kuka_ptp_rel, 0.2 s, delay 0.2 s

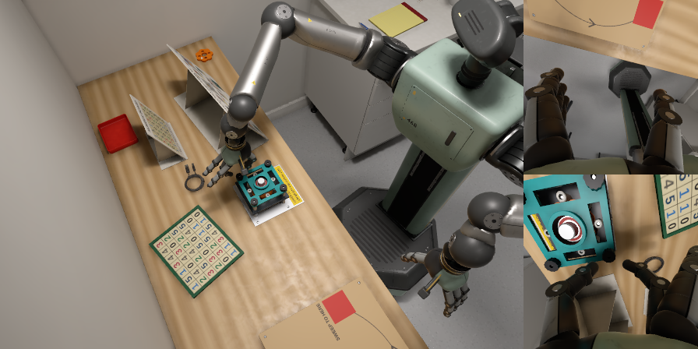R joints 122 43 -129 91 -72 20 149, 582 -334 148, 4 -1 -100, 97 -24 5, 35, tips 0 -27 145, 23 103 129, 0 26 147, -23 103 129. L joints 151 47 -132 120 -78 36 -118, 439 281 277, 0 0 -100, 0 -100 0, 126, tips 0 76 145, 23 -74 147, 0 -74 147, -23 -74 147. Torso joints 698. Base. Camera 888 263 1222, -29 -43 -86, -80 61 -4

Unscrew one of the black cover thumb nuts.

R: PTP_REL {A1 -0.99, A2 0.02, A3 0.00, A4 -0.15, A5 0.68, A6 -0.66, A7 0.06}
R: GRIP(35.4)
